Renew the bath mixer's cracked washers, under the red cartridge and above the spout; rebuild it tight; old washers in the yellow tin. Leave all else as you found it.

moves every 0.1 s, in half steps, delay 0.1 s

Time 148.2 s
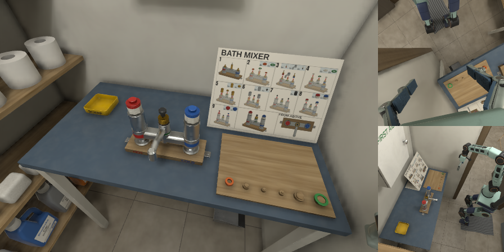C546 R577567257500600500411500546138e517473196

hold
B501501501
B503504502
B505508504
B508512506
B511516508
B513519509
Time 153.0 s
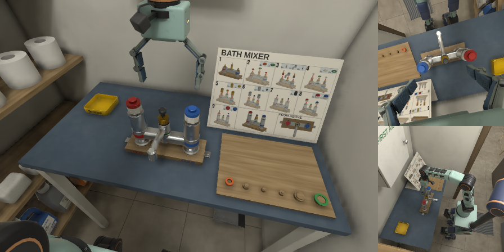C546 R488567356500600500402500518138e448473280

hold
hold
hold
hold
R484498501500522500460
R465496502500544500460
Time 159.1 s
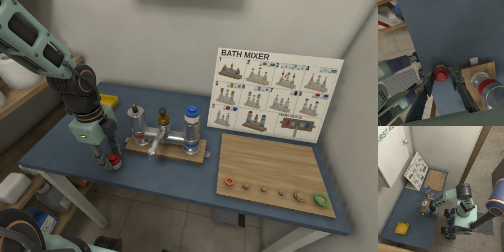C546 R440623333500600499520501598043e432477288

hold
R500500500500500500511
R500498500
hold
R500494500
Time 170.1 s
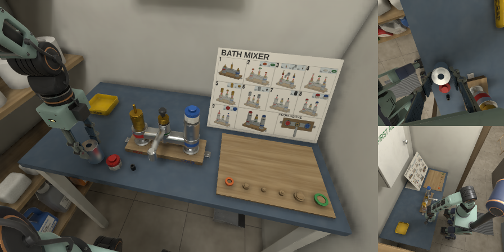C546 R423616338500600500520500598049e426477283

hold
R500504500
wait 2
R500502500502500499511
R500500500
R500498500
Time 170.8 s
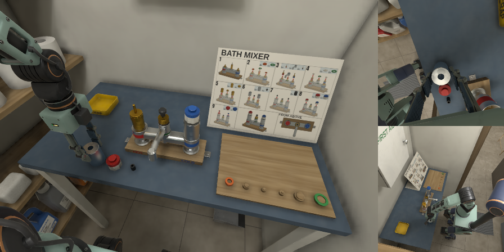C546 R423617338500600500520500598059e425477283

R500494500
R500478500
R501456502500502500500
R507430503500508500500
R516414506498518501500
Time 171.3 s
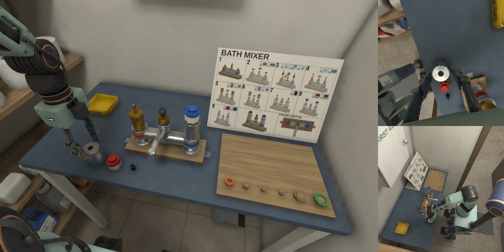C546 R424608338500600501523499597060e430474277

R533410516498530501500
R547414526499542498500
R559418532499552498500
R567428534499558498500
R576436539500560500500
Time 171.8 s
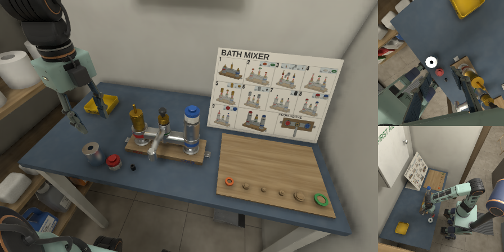C546 R437585345500600500559500581060e439471268

R581446543500560500500
R583468545499560498500
R576492542499554498500
R560526534499546498500
R542556522500536500500
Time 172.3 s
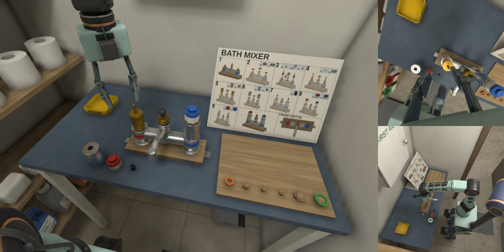C546 R457579355499600500591501541060e437473278

R521574512502522499500
R506576505
R500560500
R498538501
R500518500
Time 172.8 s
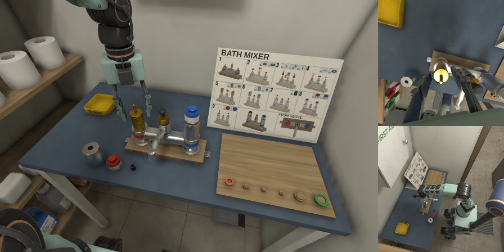C546 R460596357500600500595500532060e433477288

hold
R499500498
hold
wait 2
R500500500500500500460
R500500500500500500460
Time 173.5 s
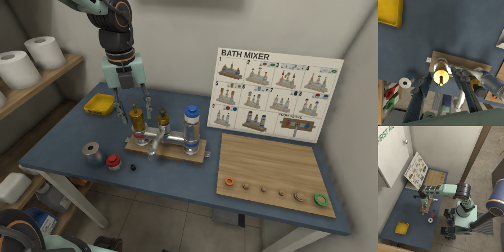C546 R460597357500600500595500532060e433477288

R500500500500500500460
R500500500500500500460
R500500500500500500460
R500500500500500500490
R500500500500474500490
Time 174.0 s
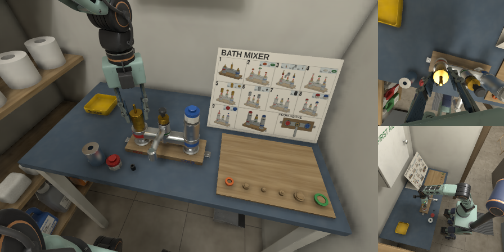C546 R460597357500600500595500532041e433478288

R500500500500426500490
R500500500500392500500
R500500500500380500500
R500500500500382500500
R500500500500382500500
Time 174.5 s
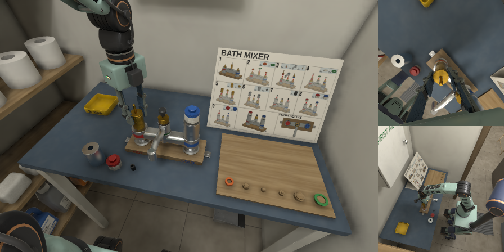C546 R460597357500600500543500590041e438476287

R500500500500380500500
R500500500500378500500
R500500500500380500500
R500500500500382500500
R500500500498378501500
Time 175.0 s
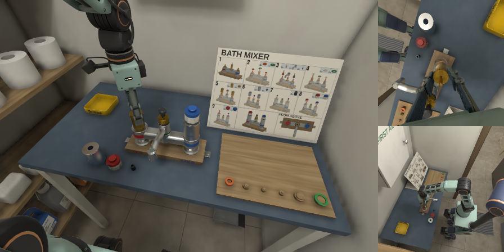C546 R460597357500600500437500578041e443476286

R502500499498382501500
R502500499500382500500
R502500499500380500500
R502500499500382500500
R502500499500380500500
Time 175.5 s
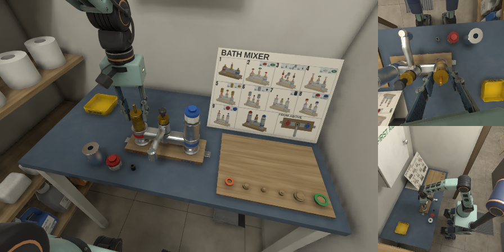C546 R460597357500600500403500477041e448475286

R502500499500382500500
R502500499498380501500
R502500499498380501500
R502500499498382501500
R503500500498382501500e506500501
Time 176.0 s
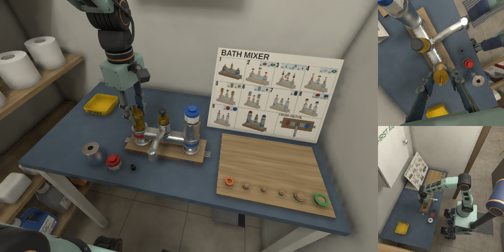C546 R459597357500600501479501402041e452475285

R503500500498384501500
R503500500499380498500
R503500500499380498500
R503500500499406498500
R503500500499452498500
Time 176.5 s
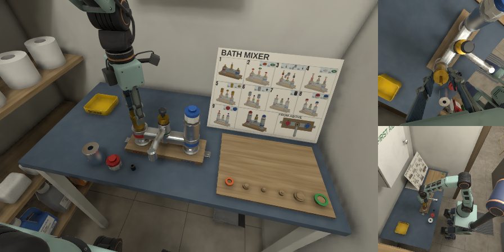C546 R459596357499600500576501436041e454475285

hold
hold
R503500500499522498513
R503500500499546498500
R500500500499580498500
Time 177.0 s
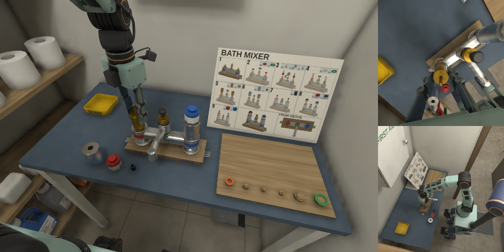C546 R460596357500600500577500437048e454475285

R496500501500606500500
R497500500502618499500
R500500500500620500500
R498500501500620500500
R500500500500618500500
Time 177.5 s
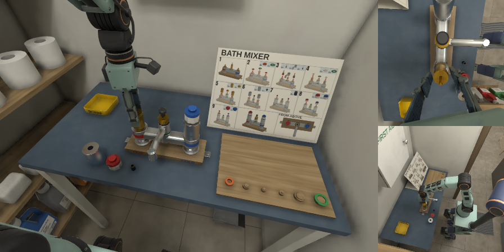C546 R460596357500600500488500401054e450475285

R500500500500618500500
R500500500500620500500
R500500500500620500500
R500500500500620500500
R500500500500622500500
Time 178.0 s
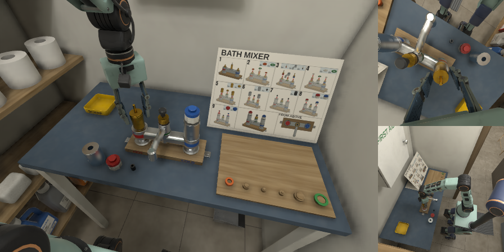C546 R460596357500600501405500468054e447475286

R500500500500618500500
R500500500500620500500
R500500500500620500500e477502506
R500500500500618500500
R500500500500618500500
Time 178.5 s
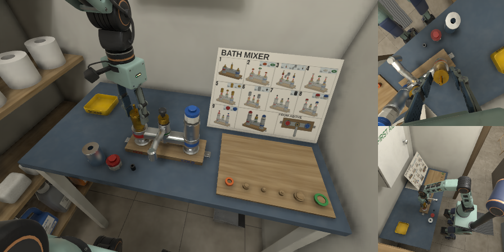C546 R460596357500600500429500571054e442476286

R502500499500620500500
R500500500500620500500
R499500498498618501500
R500500500500610500500
R500500500500570500500
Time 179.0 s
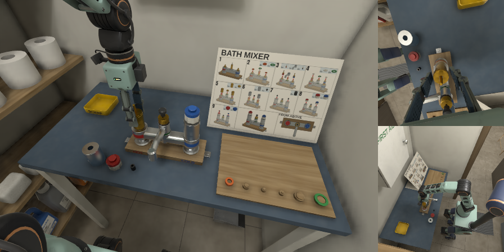C546 R460596357500600500533500595054e438476287

R500500500500524500500
R500500500
hold
R500500500500500500460
R500500500500500500460
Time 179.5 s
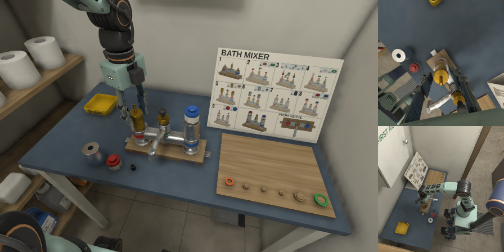C546 R460596357500600500551500586054e437476287

R500500500500500500460
R500500500500498500460
R500500500500498500490
R500500500500500500490
R500500500500492500490
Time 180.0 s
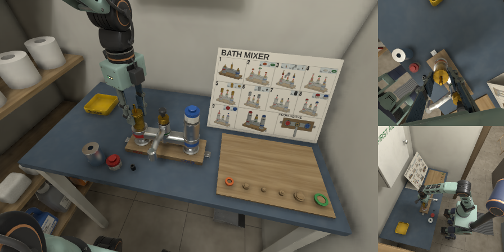C546 R460596357500600500551500586041e437476287

R500500500500450500500
R500500500500406500500
R500500500500386500500
R500500500500380500500
R500500500500380500500
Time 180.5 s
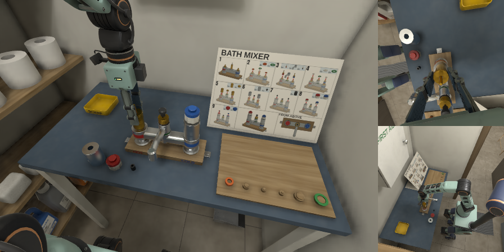C546 R460596357500600500484500599041e441476287

R500500500500380500500
R500500500500378500500
R500500500500382500500
R500500500500380500500
R500500500500380500500
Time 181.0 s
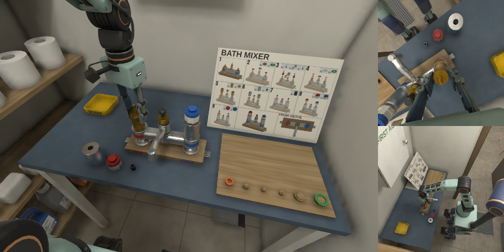C546 R460596357500600500404500528041e446475286

R500500500500380500500
R500500500500382500500
R500500500500382500500
R500500500498380501500
R500500500498380501500
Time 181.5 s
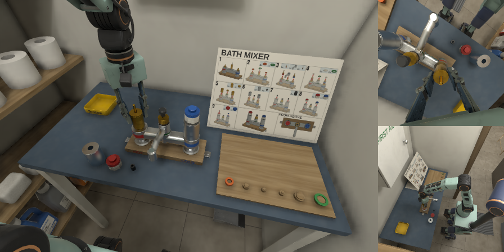C546 R460596357500600500432500426041e450475285

R500500500498380501500
R500500500498382501500
R500500500498382501500
R500500500498382501500
R500500500497390500500e506502501
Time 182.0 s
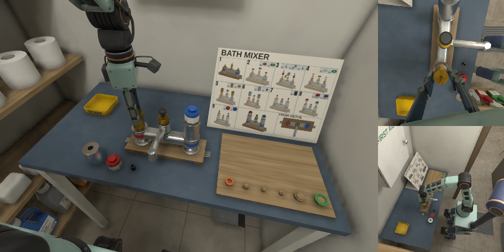C546 R460596357500600501537501407041e454475284

R500500500499430498500
R500500500499474498500
hold
hold
R500500500499520498513
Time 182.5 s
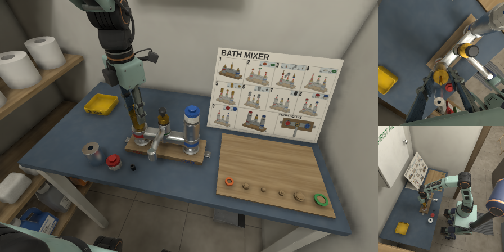C546 R459596357500600501572501431041e454475284

R500500500499544498500
R500500500499576498500
R500500500500604500500
R500500500500618500500
R500500500500620500500
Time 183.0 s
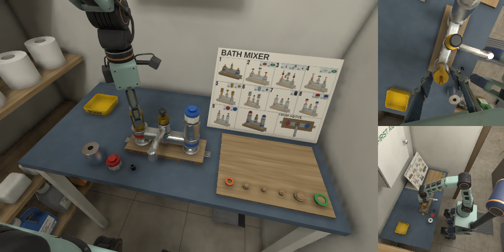C546 R460596357500600500516500401054e451475285

R500500500500620500500
R500500500500620500500
R500500500500620500500
R500500500500620500500
R500500500500618500500
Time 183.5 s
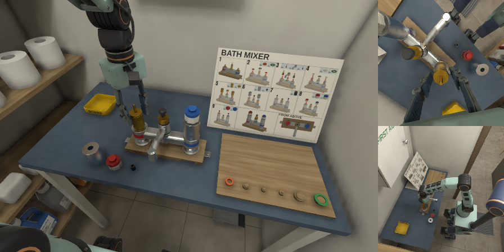C546 R460596357500600500418500443054e448475285

R500500500500618500500
R500500500500620500500e479502505
R500500500500618500500
R500500500500620500500
R502500499500620500500
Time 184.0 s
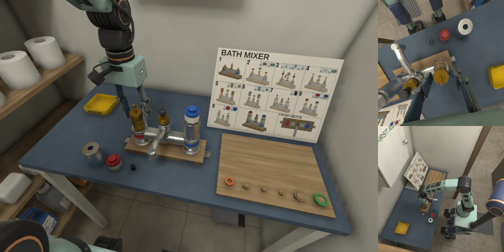C546 R460596357500600500413500549054e444476286

R500500500500620500500
R500500500500618500500
R500500500500618500500
R500502500500622500500
R500502500500622500500
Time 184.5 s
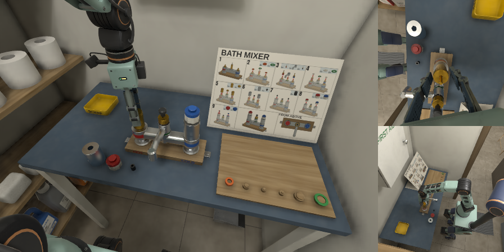C546 R460596357500600501506499600054e439476287

R500500500500612500500
R499498498500570500500
hold
R500500500500502500500
hold
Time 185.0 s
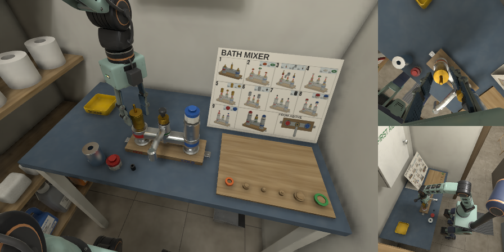C546 R460596357500600501565500576054e437476287

R498500501500500500460
R500500500500500500460
R500500500500500500460
R500500500500500500460
R500500500498500501490
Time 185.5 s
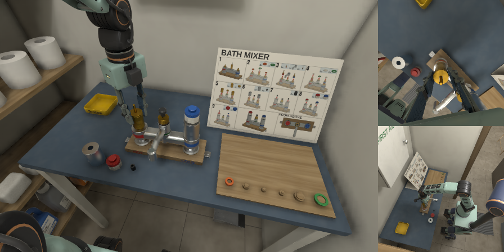C546 R460596357500600501565500576040e437476287

R500500500498500501490
R500500500500492500490
R500500500500450500500
R500500500500406500500
R500500500500386500500
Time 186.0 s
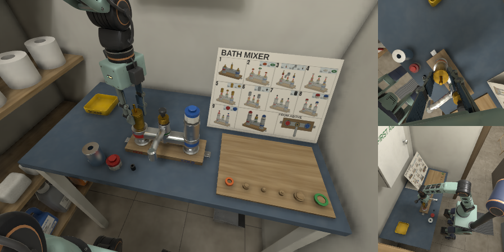C546 R460596357500600500534500594040e439476287

R500500500500382500500
R500500500500382500500
R500500500500382500500
R500500500500380500500
R500500500500382500500
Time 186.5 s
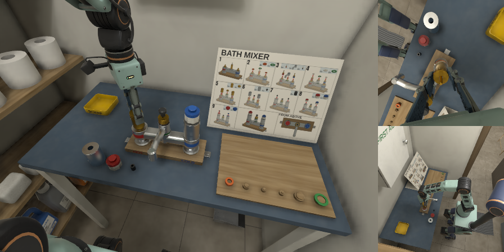C546 R460596357500600500430500572040e444476286

R500500500500380500500
R500500500500378500500
R500500500498380501500
R500500500498380501500
R500500500500382500500
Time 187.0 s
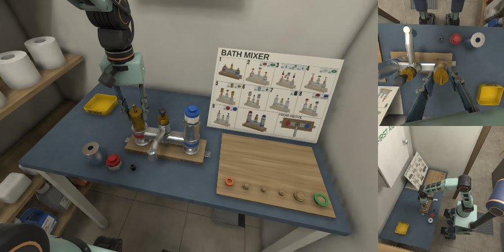C546 R460596357500600500405500469040e448475285

R500500500501378502500
R500500500500380500500
R500500500498380501500
R500500500498382501500e506500501
R500500500498380501500
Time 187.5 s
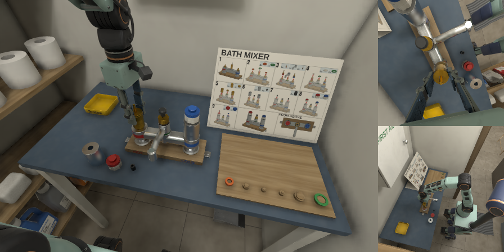C546 R460596357500600501488501401040e451475285

R500500500498382501500
R500500500498390501500
R500500500498432501500
R500500500499476498500
R500500500499496498500
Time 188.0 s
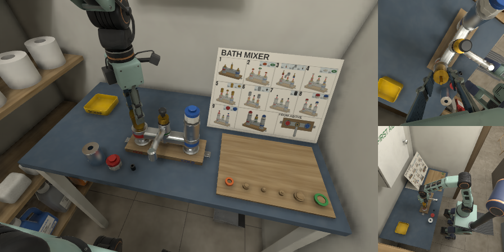C546 R460596357500600501559501419040e453475284

hold
R500500500500504500514
R500500500500520500500
R500500500497542500500
R500500500497576500500
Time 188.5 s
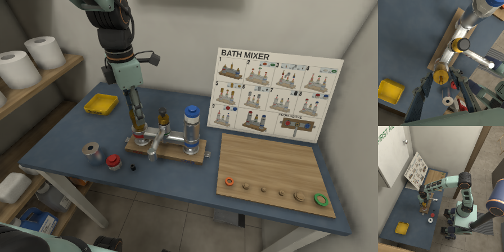C546 R460596357500600500546500411054e452475285

R500502500500604500500
R500500500502618499500
R500500500500618500500
R500500500500620500500
R500500500500618500500
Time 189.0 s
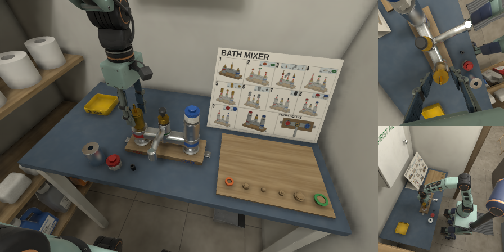C546 R460596357500600500446500416054e449475285

R500500500500622500500
R500500500500618500500
R500500500500618500500
R500500500500620500500
R500500500500620500500
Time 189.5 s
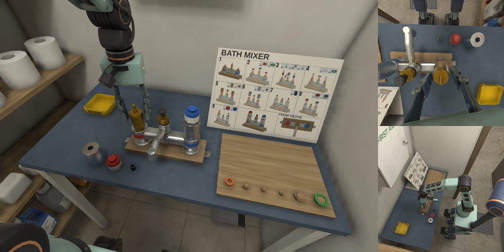C546 R460596357500600500401499513054e446475286

R500500500499620498500
R500500500500618500500e479502505
R500500500500618500500
R500500500500618500500
R500500500500620500500
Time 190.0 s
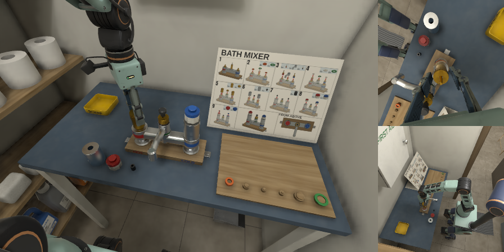C546 R460596357500600500469500595054e441476286

R500500500500618500500
R499500498500622500500
R500500500500620500500
R500500500500612500500
R500500500499570498500
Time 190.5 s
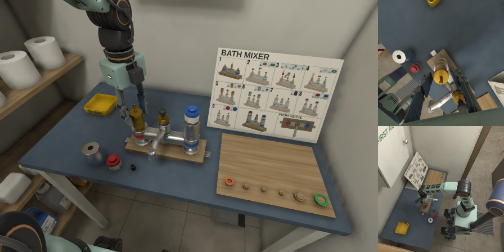C546 R460596357500600501570500572054e437476287

R500500500500526500500
R500500500500504500500
hold
R500500500500498500460
R500500500500500500460
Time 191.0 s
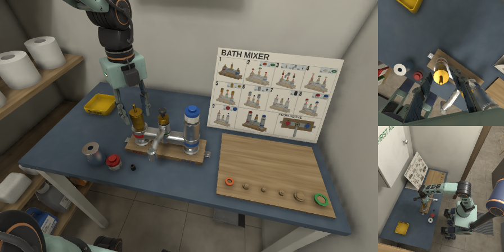C546 R460596357500600500577500563054e436476287

R500500500500500500460
R500500500500500500460
R500500500500500500490
R500500500500500500490
R500500500500492500490
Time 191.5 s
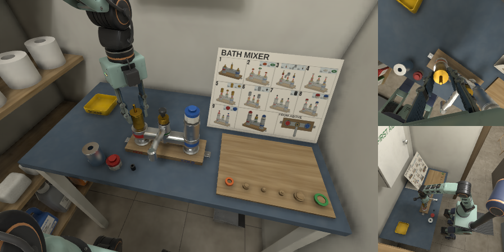C546 R460596357500600500578500563040e436476287

R500500500500450500500
R500500500500406500500
R500500500500384500500
R500500500500382500500
R500500500500378500500
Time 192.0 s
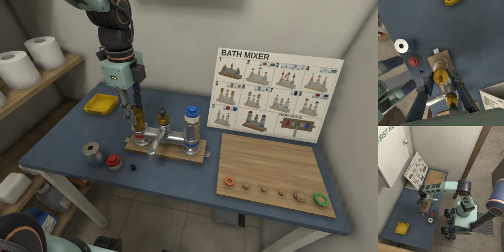C546 R460596357500600500507500600040e440476287

R500500500500382500500
R500500500500382500500
R500500500500382500500
R500500500498382501500
R500500500498382501500
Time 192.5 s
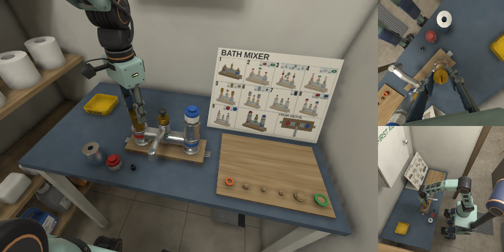C546 R460596357500600500414500551040e445475286

R500500500500380500500
R500500500500382500500
R500500500500378500500
R500500500500380500500
R500500500500380500500
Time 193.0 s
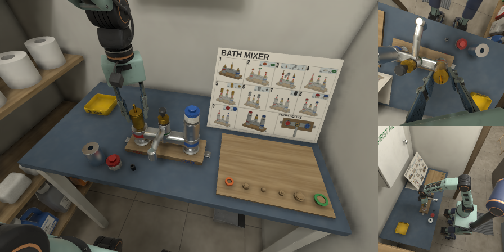C546 R460596357500600500417500444040e449475285

R500500500498382501500
R500500500498380501500
R500500500498380501500e507500500
R500500500498382501500
R500500500498380501500
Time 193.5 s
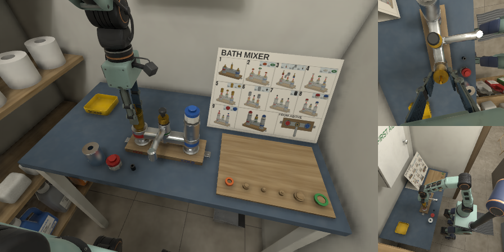C546 R459596357500600501513501401040e451475284

R500498500498380501500
R500494500497388500500
R500494500497430500500
hold
hold
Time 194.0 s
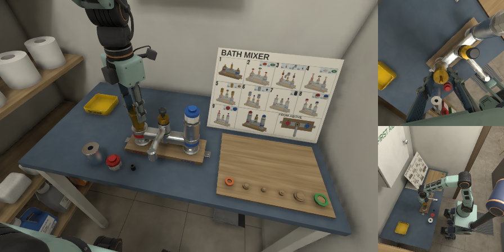C546 R459595357500600499578500438040e454475284

hold
R500476500
R500452500
R500432500
R500426500
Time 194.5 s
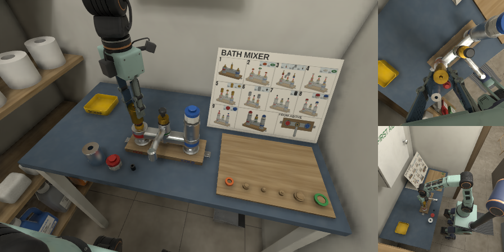C546 R459586357500600500578500437040e453473280

R500422500
R497428500500502500500
R485446503500512500500
R466470507500524500500
R439504514500536500500
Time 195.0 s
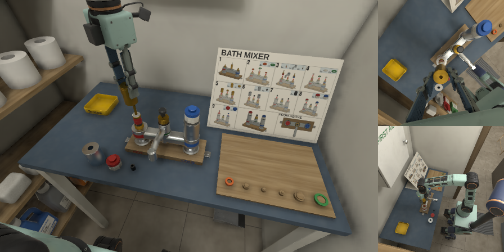C546 R456570358500600500572500430040e450472274

R418534518500546500500
R412560520500554500500
R419576517500558500500
R434586514501562502500
R443594513503562500500
